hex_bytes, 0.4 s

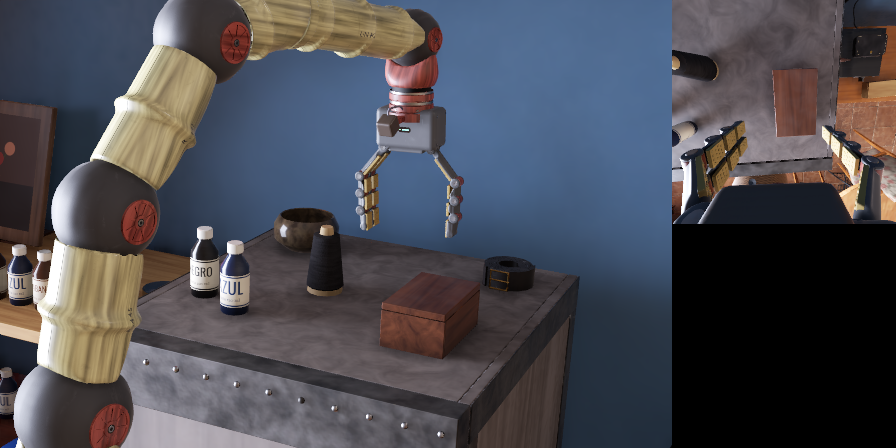R 127 478 1586, 4 100 -3, 90 -5 -43, 116. Camera 651, 1 29 96, 100 -4 0

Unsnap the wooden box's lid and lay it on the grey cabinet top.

8E8954AB07CC7ED8031F4
